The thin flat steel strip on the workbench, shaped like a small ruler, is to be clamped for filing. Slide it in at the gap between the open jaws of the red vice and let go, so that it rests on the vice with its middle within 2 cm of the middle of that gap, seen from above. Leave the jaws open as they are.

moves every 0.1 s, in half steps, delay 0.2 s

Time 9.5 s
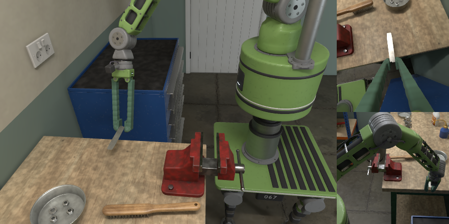C536 R449652434492592462402500519017e521508482

R502490489
R500496497
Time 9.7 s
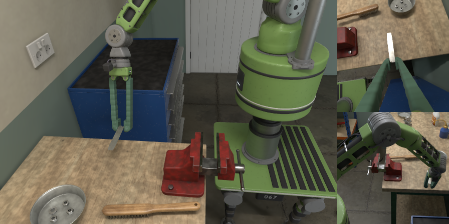C536 R449649430494592462401500515017e522507480

hold
hold
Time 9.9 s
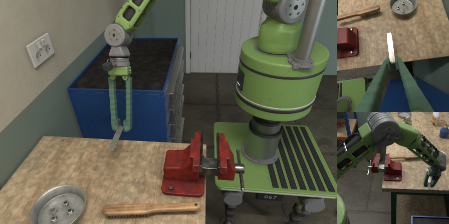C536 R449648429495592462401500513017e522507480

R520500501
R543500506
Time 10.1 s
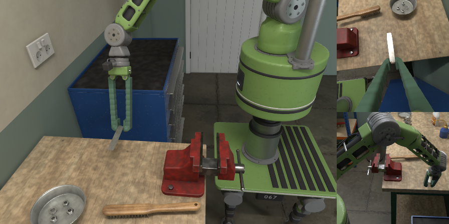C536 R449648429495592462401500513017e522507480

R569498509
R590498512
